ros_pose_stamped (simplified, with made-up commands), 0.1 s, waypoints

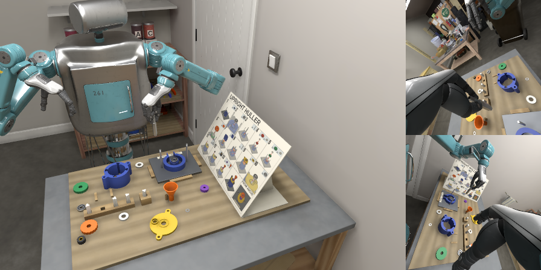R 370 -180 359, 0 0 -100, 50 87 0, 96, tips 15 -12 123, 21 106 124, 4 106 125. L 443 145 303, 1 1 -100, -49 87 1, 0, tips 15 -35 124, 16 -56 125, 6 -44 63. Base. Camera 1422 11 881, -79 27 -55, 31 95 1
right_pose: {position: {x: 0.3701, y: -0.1796, z: 0.3592}, orientation: {x: 0.258, y: 0.966, z: 0.001, w: 0.001}}
right_gripper: {position: 0.0960}
right_thumb: {thumb_x: 0.0150, thumb_y: -0.0120, thumb_z: 0.1231}
right_index: {index_x: 0.0212, index_y: 0.1056, index_z: 0.1243}
right_middle: {middle_x: 0.0041, middle_y: 0.1063, middle_z: 0.1253}
left_pose: {position: {x: 0.4435, y: 0.1448, z: 0.3027}, orientation: {x: -0.256, y: 0.967, z: 0.004, w: 0.004}}
left_gripper: {position: 0.0000}
left_thumb: {thumb_x: 0.0149, thumb_y: -0.0353, thumb_z: 0.1237}
left_index: {index_x: 0.0161, index_y: -0.0562, index_z: 0.1248}
left_middle: {middle_x: 0.0060, middle_y: -0.0444, middle_z: 0.0633}
base: {forward: 0.0000, left: 0.0000, turn_left: 0.000}

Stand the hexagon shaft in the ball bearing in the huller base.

right_pose: {position: {x: 0.3699, y: -0.1795, z: 0.3596}, orientation: {x: 0.259, y: 0.966, z: 0.000, w: 0.000}}
left_pose: {position: {x: 0.4092, y: 0.2053, z: 0.2818}, orientation: {x: -0.226, y: 0.974, z: 0.007, w: -0.004}}
left_thumb: {thumb_x: 0.0160, thumb_y: -0.0466, thumb_z: 0.1199}
left_index: {index_x: 0.0179, index_y: -0.0449, index_z: 0.1205}
left_middle: {middle_x: 0.0060, middle_y: -0.0443, middle_z: 0.0631}
